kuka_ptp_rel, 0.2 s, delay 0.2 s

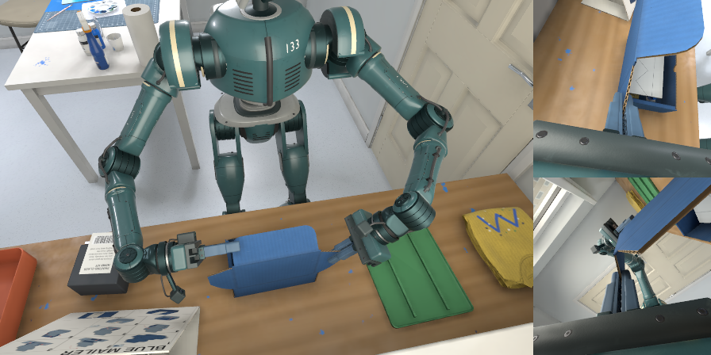R joints 39 38 -34 75 138 -75 37, 514 -142 958, -1 100 0, -51 0 -86, 2. L joints 67 34 -67 78 103 -69 -56, 545 78 890, 1 -67 -75, -100 -1 0, 2. Torso joints 349. Base. Camera 820 -127 1576, -61 11 -79, 18 98 0

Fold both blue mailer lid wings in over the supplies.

R: PTP_REL {A1 -1.90, A2 -3.09, A3 4.13, A4 -2.00, A5 -4.48, A6 -2.45, A7 -23.00}
R: GRIP(0.0)
L: PTP_REL {A1 -0.04, A2 0.03, A3 -0.01, A4 0.07, A5 -0.03, A6 0.05, A7 0.02}
L: GRIP(0.1)
